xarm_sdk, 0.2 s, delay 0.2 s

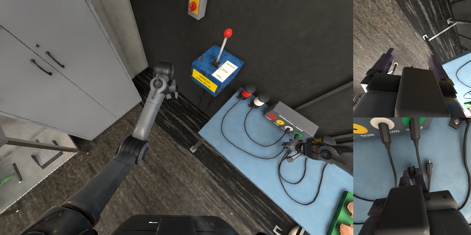R 342 -689 43, 27 -22 -94, -63 -77 0, 18. L 610 61 183, 0 0 -100, 0 -100 0, 94. Base. Camera 217 1 812, 37 1 -93, 2 -100 0
right.set_servo_cartesian([341.9, -689.2, 42.6, -179.9, -20.1, -39.3])
right.set_gripper_position(166)
left.set_servo_cartesian([609.6, 61.5, 182.8, -180.0, 0.0, 0.0])
left.set_gripper_position(850)
base.move(0.0, 0.0, 0.0)

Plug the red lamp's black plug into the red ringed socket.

right.set_servo_cartesian([380.5, -667.5, 88.2, -180.2, -19.9, -40.6])
right.set_gripper_position(2)
left.set_servo_cartesian([609.4, 61.0, 182.7, -180.0, 0.0, 0.0])
base.move(0.1, -0.1, 0.0)
